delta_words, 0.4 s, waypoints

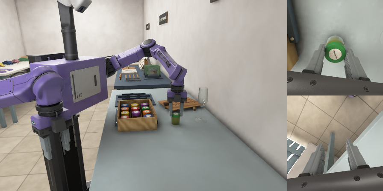R -266 326 494, 0 100 0, 63 0 77, 46. L 162 383 898, 0 100 0, 100 0 -8, 43. Base. Camera 434, 0 30 95, 100 1 0

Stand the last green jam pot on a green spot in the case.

R right 0 L left 42 up 72 near 8 ccw 2 close 2 B500500500
